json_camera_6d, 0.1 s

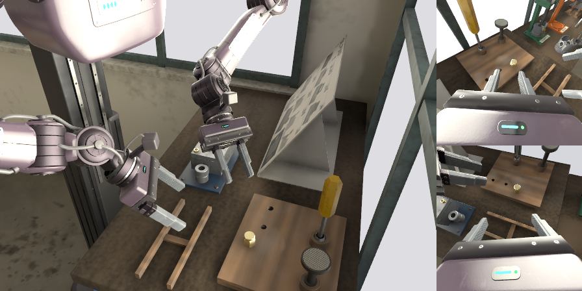R -81 117 723, 68 55 48, 9 59 -80, 98. L 44 63 783, 31 91 -27, -92 23 -31, 41. Base. Camera 1463, 0 -80 -60
{"right": {"position": [-0.081, 0.117, 0.723], "rotation": [0.727, -0.586, -0.357, 0.088, 0.595, -0.799], "gripper": 0.098}, "left": {"position": [0.044, 0.063, 0.783], "rotation": [0.216, -0.345, -0.913, -0.924, 0.229, -0.305], "gripper": 0.041}, "base": [0.000, 0.000, 0.000]}

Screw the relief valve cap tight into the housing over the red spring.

{"right": {"position": [-0.081, 0.117, 0.723], "rotation": [0.728, -0.586, -0.357, 0.088, 0.595, -0.799], "gripper": 0.098}, "left": {"position": [0.048, 0.108, 0.758], "rotation": [0.233, -0.387, -0.892, -0.899, 0.263, -0.349], "gripper": 0.041}, "base": [0.000, 0.000, 0.000]}
